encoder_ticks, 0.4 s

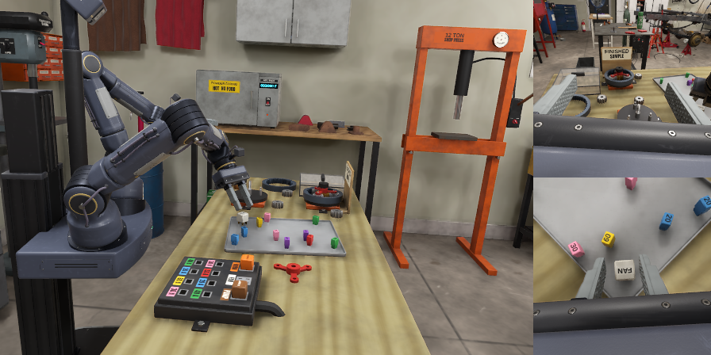R joints 0 50 51 103 95 -93 127, 482 -81 67, 42 -43 -80, -72 -70 0, 41. L joints 44 -29 0 140 90 60 49, 361 273 265, 94 -34 -7, -35 -94 -6, 110. Torso joints 409. Base. Camera 411 -1292 472, 11 96 -25, 99 -10 5
2046,2620,2634,3218,3125,989,3492,41,2550,1721,2043,3642,3066,2734,2605,110,409,0,0,2048

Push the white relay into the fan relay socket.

2048,2643,2612,3232,3106,1005,3524,41,2550,1721,2043,3642,3066,2734,2605,110,409,0,0,2048
